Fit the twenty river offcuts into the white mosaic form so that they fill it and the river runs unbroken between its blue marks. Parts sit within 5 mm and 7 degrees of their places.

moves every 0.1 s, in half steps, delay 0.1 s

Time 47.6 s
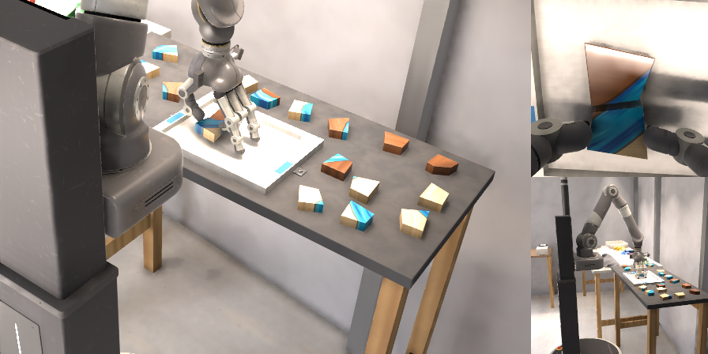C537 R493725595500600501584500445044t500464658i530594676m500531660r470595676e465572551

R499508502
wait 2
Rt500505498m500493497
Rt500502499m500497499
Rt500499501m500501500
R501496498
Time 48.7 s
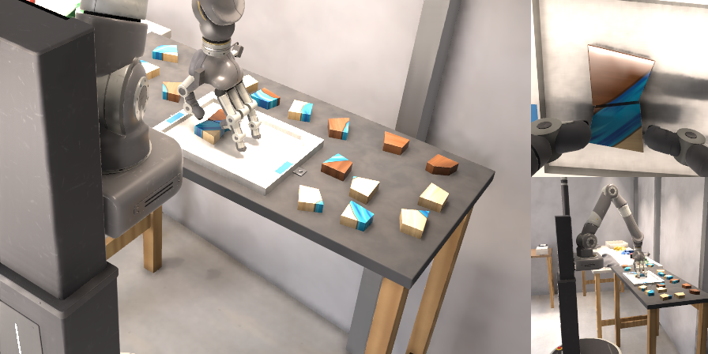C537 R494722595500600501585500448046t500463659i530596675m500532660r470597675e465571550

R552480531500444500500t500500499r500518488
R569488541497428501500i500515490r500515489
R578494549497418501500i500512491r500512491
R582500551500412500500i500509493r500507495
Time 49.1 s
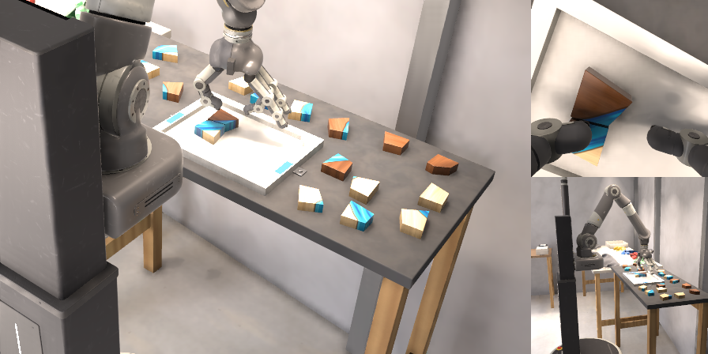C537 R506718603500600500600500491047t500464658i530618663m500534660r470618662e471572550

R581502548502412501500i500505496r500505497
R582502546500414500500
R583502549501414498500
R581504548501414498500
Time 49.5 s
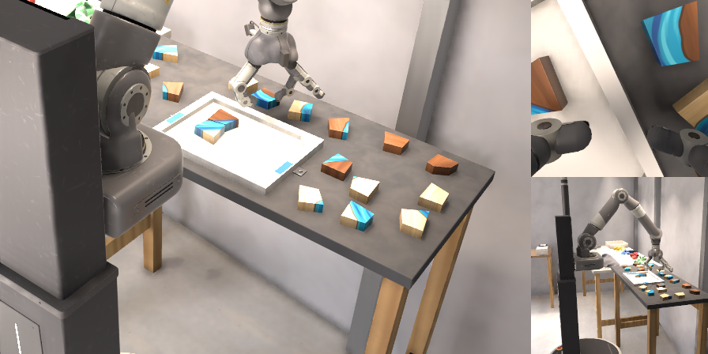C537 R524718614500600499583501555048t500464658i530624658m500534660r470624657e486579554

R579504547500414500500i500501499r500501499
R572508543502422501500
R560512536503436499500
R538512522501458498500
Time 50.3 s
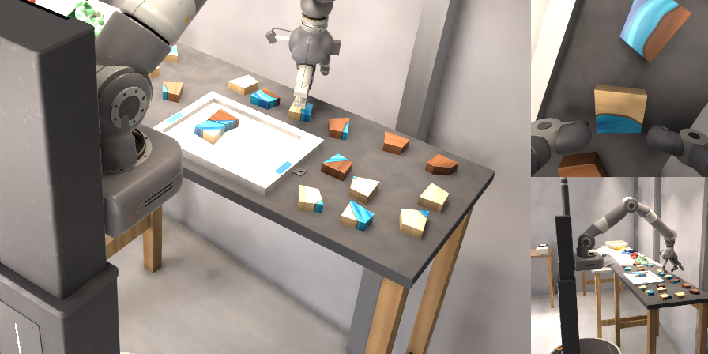C537 R545721626500600500521500598048t500464658i530623658m500534660r470623658e504594558

hold
hold
hold
R499510502
R499518502
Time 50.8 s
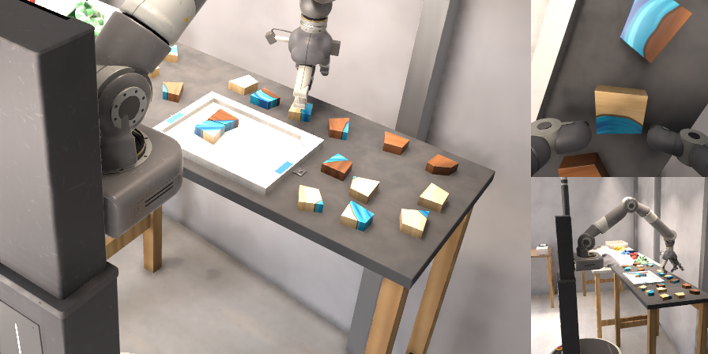C537 R545721626500600500521500598048t500464658i530623658m500534660r470623658e504594558

R499526502
R500526500e512510500
R500524500
R501520498
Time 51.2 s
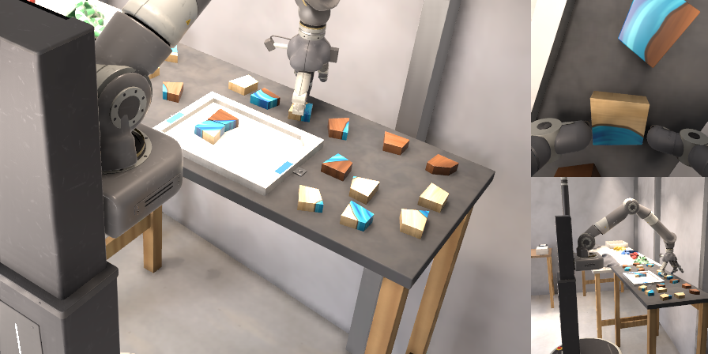C537 R545726626500600500521500598048t500464658i530623658m500534660r470623658e506597559

R500512500
R500506500t500503500m500496500
Rt500504500m500495500
hold
Rt500499500i500501499m500498499r500501499
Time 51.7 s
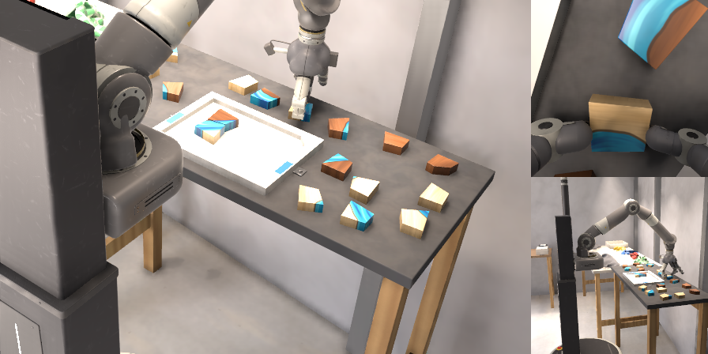C537 R545728626500600500521500598045t500465658i530623658m500533660r470623658e506598559

R500504500t500502499i500499501m500494498r500499501
R501504498t500505498i500494505m500490496r500494505
Ri500491507r500491507
R501500498i500491507r500491507
R500494500i500492506r500492506
R500482500t500506497i500492505r500492505
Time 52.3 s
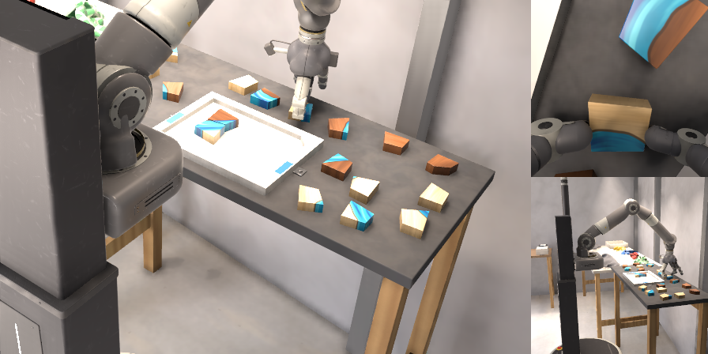C537 R545728626500600500521500598045t500464658i530615665m500532660r470615665e506598559

R494470499502498501500i500492505r500492505
R480462491500490500500i500493504r500493504
R462460482500480500500i500493504r500493504
R434466470500468500500
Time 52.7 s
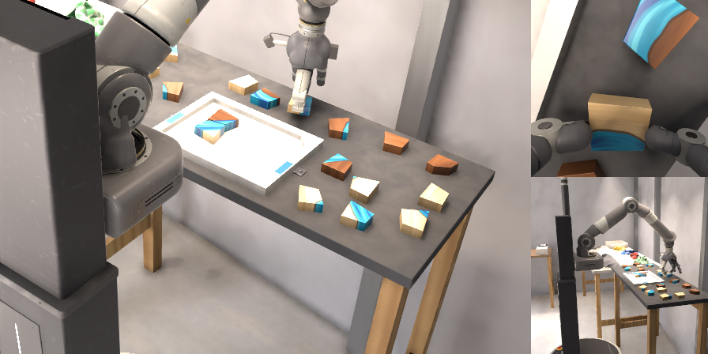C537 R542720625500600500516500599045t500464658i530605671m500532660r470605671e503591555

R413478458499456502500i500494503r500494503
R403488452499450502500
R399498450500450500500
R399502450498448499500i500497501r500496501
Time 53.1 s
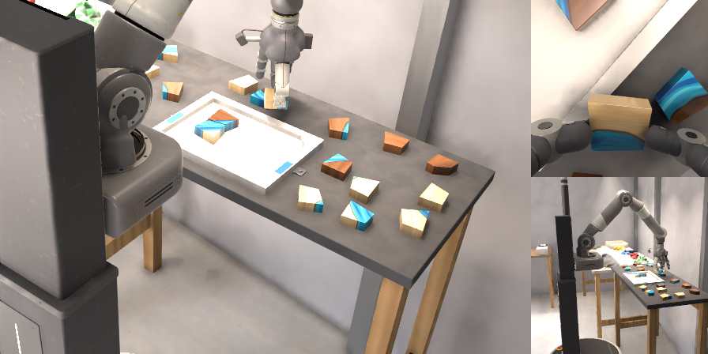C537 R523716615500600501482499598045t500464658i530599675m500532660r470599675e495579546

R398502452497448501500
R398502452499450502500i500497501r500497501
R399502450499450502500
R399502450499448502500
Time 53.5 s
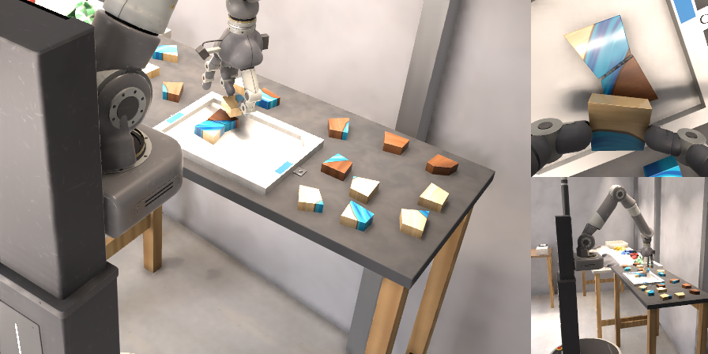C537 R503716606500600501450500586045t500464658i530596676m500532660r470595676e489574542

R402504454499450502500
R412508457497454501500
R425510462497462501500
R451512476499476502500
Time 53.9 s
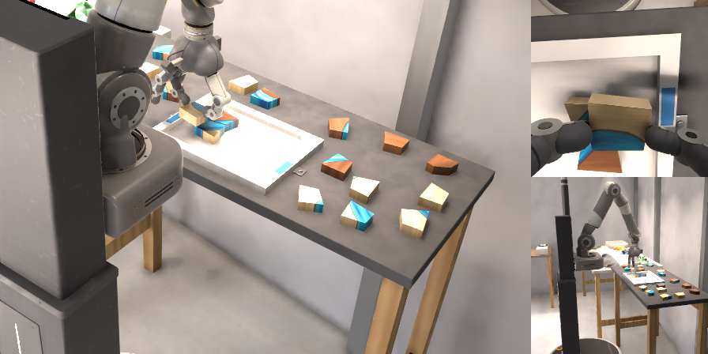C537 R482716595500600500421500561045t500464658i530595676m500532660r470595676e481568537

R477512488501488503500
R492508498499496502500
hold
R499504502
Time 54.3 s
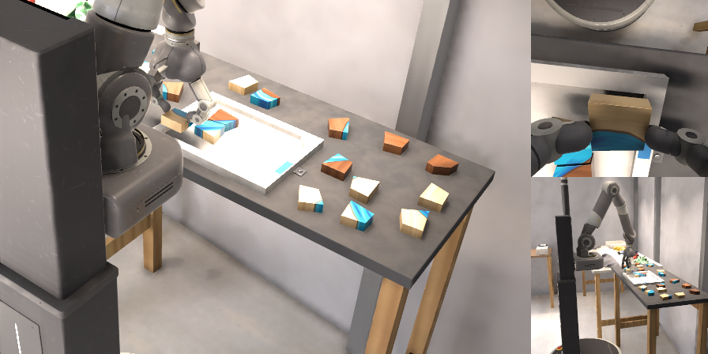C537 R475718592500600500414500551045t500464658i530595676m500532660r470595676e479568537

hold
hold
hold
R499504497508500498500
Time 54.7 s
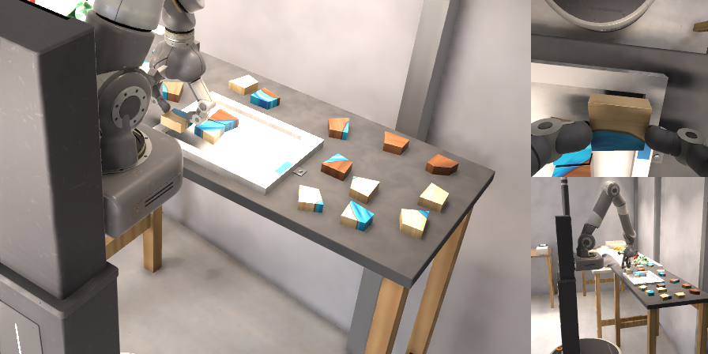C537 R474718592500600499414500551045t500464658i530595676m500532660r470595676e479568537

R499508495513498494500
R499512495510498494500
R500516500
R503516502
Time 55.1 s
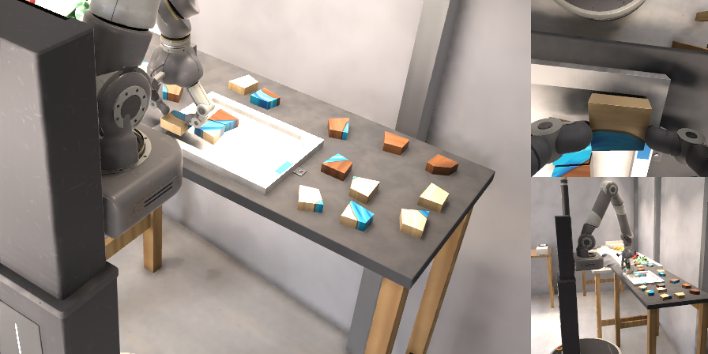C537 R474720591503600506413499550045t500464658i530595676m500532660r470595676e476567536

R505514503
R503514502
R501514503
R499516502
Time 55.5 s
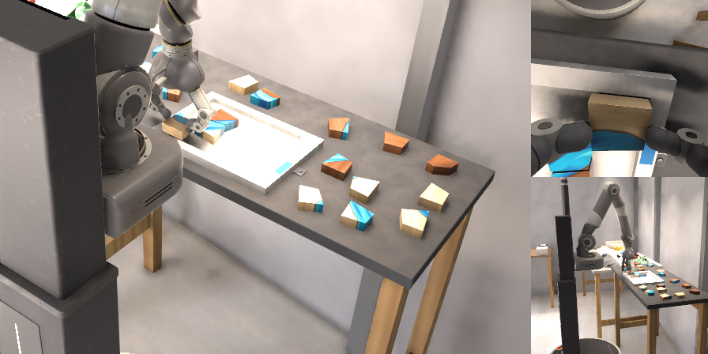C537 R475723592503600506413499550045t500464658i530595676m500532660r470595676e477568539

R496518500
R497514498
R498508499
R500504500
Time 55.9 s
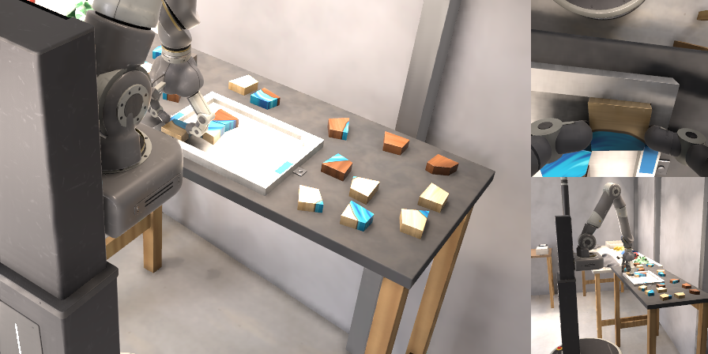C537 R475726592503600506413499550045t500464658i530595676m500532660r470595676e477570542

R500504500
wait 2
Rt500505498m500493498
Rt500502499m500498499
R500502500t500500501m500501500
R500496500
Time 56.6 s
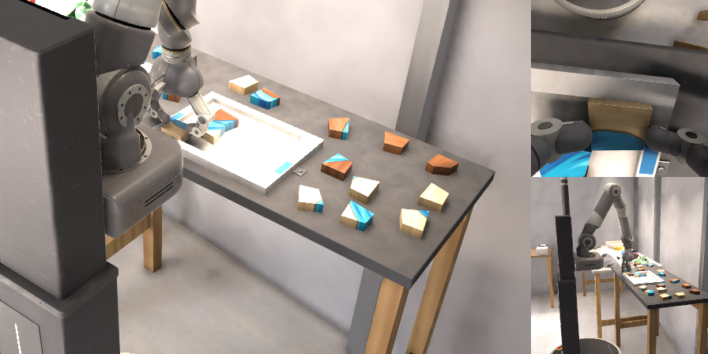C537 R475726592503600506413499550045t500464658i530595676m500532660r470595676e477570543

R500488500500502500500
R503482502500506500500t500500499i500508496m500501500r500509496
R508478507500514500500i500517491m500501500r500519490
R518476517500536500500i500517490r500520488
